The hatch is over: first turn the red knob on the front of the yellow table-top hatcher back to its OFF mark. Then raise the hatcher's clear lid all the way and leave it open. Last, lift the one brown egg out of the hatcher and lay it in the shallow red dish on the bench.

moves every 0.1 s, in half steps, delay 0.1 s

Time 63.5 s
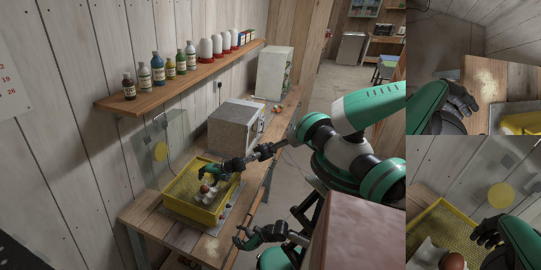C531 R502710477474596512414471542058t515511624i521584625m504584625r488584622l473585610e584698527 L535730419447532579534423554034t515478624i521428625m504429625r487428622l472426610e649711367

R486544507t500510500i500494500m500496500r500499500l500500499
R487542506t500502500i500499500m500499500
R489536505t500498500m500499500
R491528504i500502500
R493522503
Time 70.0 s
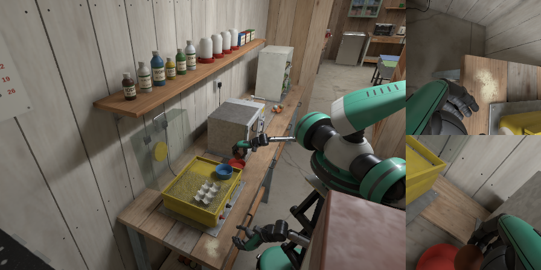C531 R555732565476596513416473547036t515518624i521570626m504569625r488563622l473566609e672692557 L535730419447532579534423554034t515478624i521428625m504429625r487428622l472426610e649711367

hold
hold
hold
R498510501
R495524503
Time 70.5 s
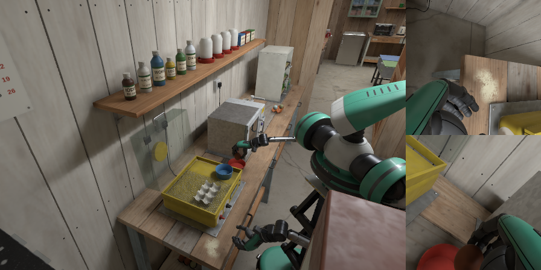C531 R554732565476596513416473547036t515518624i521570626m504569625r488563622l473566609e671692557 L535730419447532579534423554034t515478624i521428625m504429625r487428622l472426610e649711367

R493536503501500502500
R495540503
R497542504
R496538502
R497532499
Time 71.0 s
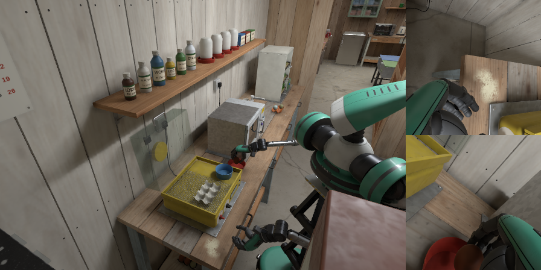C531 R553743566476596513416472547036t515518624i521570626m504569625r488563622l473566609e670697554 L535730419447532579534423554034t515478624i521428625m504429625r487428622l472426610e649711367

R500526500e496504497
R500518500
R500512500
hold
hold
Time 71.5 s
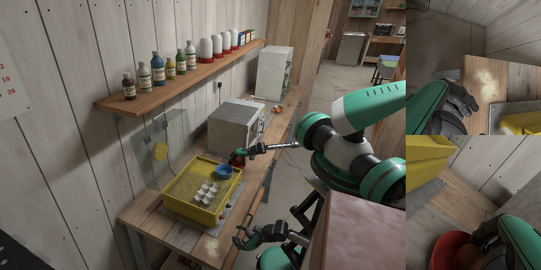C531 R553747566475596513416472547036t515518624i521570626m504569625r488563622l473566609e670698553 L535730419447532579534423554034t515478624i521428625m504429625r487428622l472426610e649711367

Rt502510499i500494499m500497499
R501500502t501503500i500498500m500499500
Rt500499500i500501500m500501500r500501500l500501500
R502498499t499499500i500501500r500502500l500502500
R502496499t499498500i500502500m500502500r500503500l500503500
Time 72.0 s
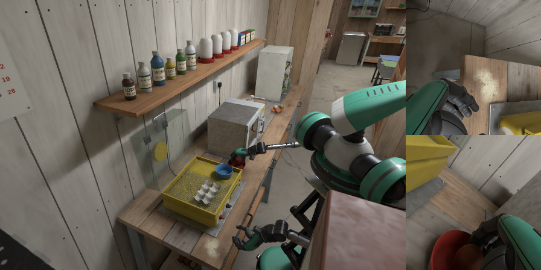C531 R553747566475596513416472547039t515517624i521572626m504570625r488564622l473566609e670697553 L535730419447532579534423554034t515478624i521428625m504429625r487428622l472426610e649711367

R500494500t500498500i500502500m500503500r500503500l500503500
R500492500t500495500i500507500m500507500r500507500l500507500
R500490500t500491500i500511500m500513500r500513500l500518500
R502484499t500489500i500514500m500515500r500518500l500518501
R503476496t500493500
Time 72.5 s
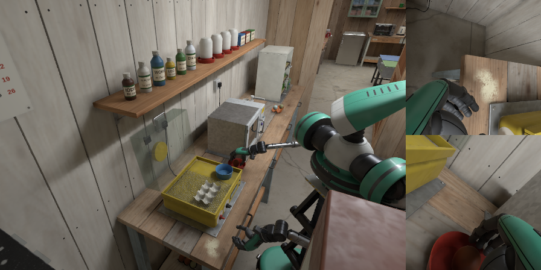C531 R553745566475596513416472547060t515508625i522583626m504583626r488578622l473584610e670697553 L535730419447532579534423554034t515478624i521428625m504429625r487428622l472426610e649711367

R505464496r500511500
R505452497l500503499
R507440497
R509430496e506486508
R509430496e505498497
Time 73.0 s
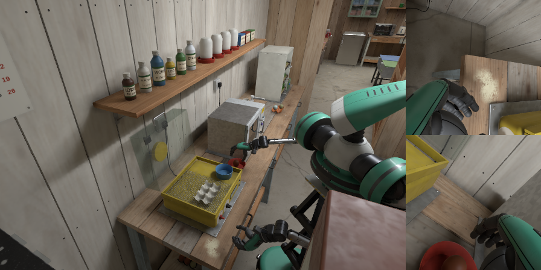C531 R555731565475596513416472547068t515505625i522588626m504588625r488588622l473590609e672693556 L535730419447532579534423554034t515478624i521428625m504429625r487428622l472426610e649711367

R509434496e503502496
R506444495e498508492
R505460497e496516487
R502478499e495514489
Re497508495
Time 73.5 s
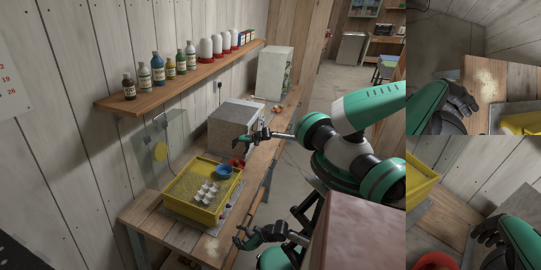C531 R556719564476596513416472547068t515505625i522588626m504588625r488588622l473591609e672695553 L535730419447532579534423554034t515478624i521428625m504429625r487428622l472426610e649711367

hold
hold
hold
hold
hold
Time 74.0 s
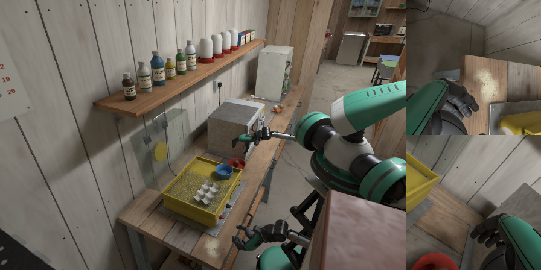C531 R556719564476596513416472547068t515505625i522588626m504588625r488588622l473591609e672696553 L535730419447532579534423554034t515478624i521428625m504429625r487428622l472426610e649711367

hold
hold
hold
hold
hold
